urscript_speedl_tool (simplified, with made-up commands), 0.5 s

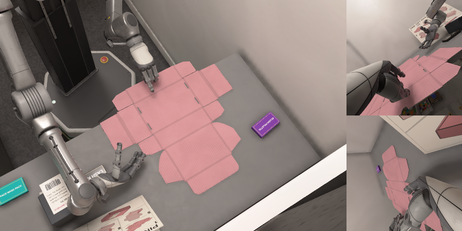R -84 1206 377, 39 -24 89, 53 85 0, 104, tips 9 -10 133, 25 112 135, 6 112 135, -11 113 131. L -40 1286 696, 23 90 -37, -47 44 77, 19, tips 18 -45 134, 24 -106 137, 6 -55 135, -11 -63 132. Base. Camera 2170, 5 92 39, 100 -5 0

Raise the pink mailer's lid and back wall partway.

right: speedl(in_tool([0.000, 0.000, 0.000, 0.00, 0.00, 0.00]), a=5)
right: rq_move(0)
right: set_thumb([0.000, 0.000, 0.000])
right: set_index([0.000, 0.000, 0.000])
right: set_middle([0.000, 0.000, 0.000])
right: set_ring([0.000, 0.000, 0.000])
left: speedl(in_tool([0.000, 0.000, 0.000, 0.00, 0.00, 0.00]), a=5)
left: rq_move(213)
left: set_thumb([0.001, 0.009, 0.007])
left: set_index([0.002, 0.006, -0.001])
left: set_middle([0.000, -0.004, 0.004])
left: set_ring([0.000, 0.037, 0.001])
set_base([0.000, 0.000, 0.000])
